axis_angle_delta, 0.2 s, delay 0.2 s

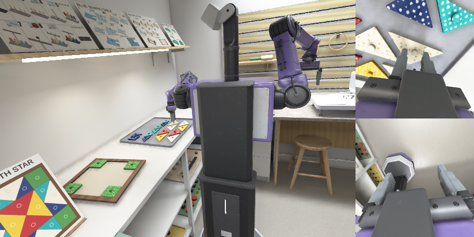R 474 -346 323, 0 0 -100, 0 -100 0, 94. L 540 556 46, 0 0 -100, 98 20 0, 32. Base. Camera -834 -142 564, 86 41 -32, 40 -91 -11

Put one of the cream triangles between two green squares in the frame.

right position: 0.0 0.0 0.0
left position: 0.0 0.0 -1.7; rotation: 0.58 -0.79 -0.20 0.1
base: 0.0 0.0 0.0
